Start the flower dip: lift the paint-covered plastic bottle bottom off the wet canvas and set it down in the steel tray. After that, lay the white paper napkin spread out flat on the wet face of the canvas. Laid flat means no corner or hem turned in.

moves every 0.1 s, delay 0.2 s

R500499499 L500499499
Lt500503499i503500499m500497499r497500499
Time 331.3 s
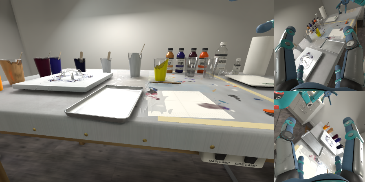C518 R554471308401517497497499600126t500427623i572500623m500572623r428500623e621508257 L409450293580524555560471425126t500573623i573500623m500427623r427500623e359508250

Lt500512494i512500494m500488494r488500494
Lt500523485i523500485m500477485r477500485
Lt500527480i528500479m500472479r472500479
Lt500521482i523500480m500477480r477500480
hold
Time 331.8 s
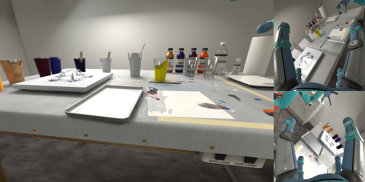C518 R554471308401517497497500600126t500427623i572500623m500572623r428500623e621508257 L409450293580524555560471425126t500588614i587500616m500413616r413500616e359508250

Lt500505494
hold
Lt500501499i500500501m500500501r500500501
L501500505499498500500t500492507i490500509m500510509r510500509
L502504513498496499500t500488510i489500509m500508507r511500509
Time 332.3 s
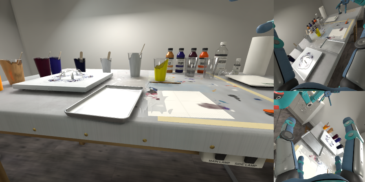C518 R554471308401517497497500600126t500427623i572500623m500572623r428500623e621508257 L409450293580524555560471425126t500605599i604500600m500396600r396500600e359508250

L503508523496492498500i495500505m500505505r505500505
L504512533494488498500t500498501m500501501
L506514541493486498500t500504496i491500507m500511508r510500507
L507516545493485497500t500513488i497500502m500503502r503500502
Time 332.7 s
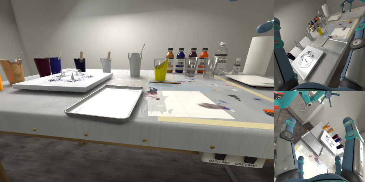C518 R554471308401517497497500600126t500427623i572500623m500572623r428500623e621508257 L410452299577525559564467431126t500593611i594500609m500405608r406500609e359508250

L507517547493485497500t500502496m500501500r501500500
L506517547492484497500
L506516547492484497500r498500498
L507516547493484497500t500496503i501500499
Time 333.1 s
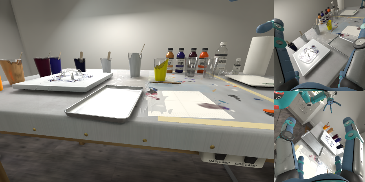C518 R554471308401517497497500600126t500427623i572500623m500572623r428500623e621508257 L413460320563530571576458450126t500600605i591500612m500409612r409500612e358506250

L507516547493484497500t500493505i487500508m500513508r513500508
L507516547492484497500t500484510i472500514m500528514r528500514
L507515548492484497500t500499501i502500499m500498499r498500499
L507515548492484497500i510500493
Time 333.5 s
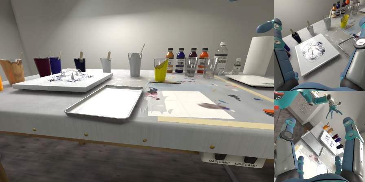C518 R554471308401517497497500600126t500427623i572500623m500572623r428500623e621508257 L416469344544538581583449479126t500592610i588500614m500412614r412500614e358495260

L507516548492483497500m500484490r484500490e521494542
L507516549492483497500e528501545
L508515549492484497500e533503544
L508515548492484497500t500501499
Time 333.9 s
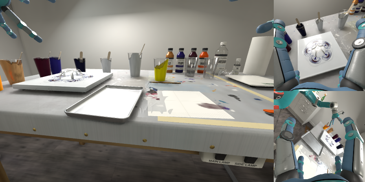C518 R554471308401517497497500600126t500427623i572500623m500572623r428500623e621508257 L419476362528546585583445503126t500591611i590500612m500410612r410500613e363490272

L507516546493485498500
L507518543494487498500
L505521539495489498500
L504523534496491498500
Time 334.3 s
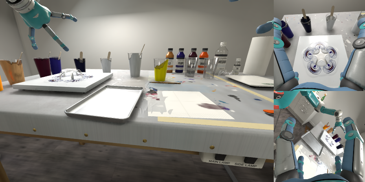C518 R554471308401517497497500600126t500427623i572500623m500572623r428500623e621508256 L421484384509555583577443529126t500593609i592500610m500408611r408500610e379491290

L503525528497494499500
L502525522498496499500
L500520515
L500513509
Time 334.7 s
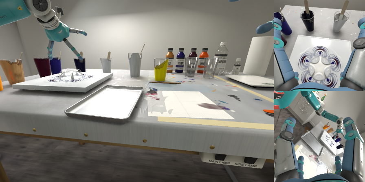C518 R554471308401517497497500600126t500427623i572500623m500572623r428500623e621508256 L423495400500561579571444543126t500593609i592500610m500408611r408500610e392492299

L500506504
L500501501
hold
hold
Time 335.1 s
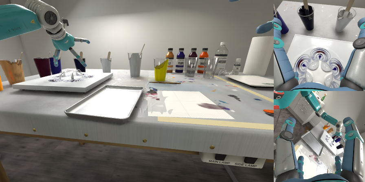C518 R554471308401517497497500600126t500427623i572500623m500572623r428500623e621508256 L423502405499562579570444545126t500593609i592500610m500408611r408500610e395493301

hold
hold
L499497498
hold
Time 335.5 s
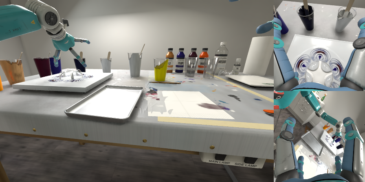C518 R554471308401517497497500600126t500427623i572500623m500572623r428500623e621508256 L423503405499561579570444545126t500593609i592500610m500408611r408500610e396494301

hold
L500498499
hold
hold
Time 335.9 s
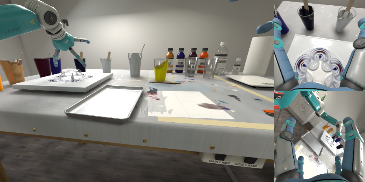C518 R554471308401517497497500600126t500427623i572500623m500572623r428500623e621508256 L423502405499561579570444545126t500593609i592500610m500408611r408500610e395493301

L500506496
L500515493
L500519494
L500518497
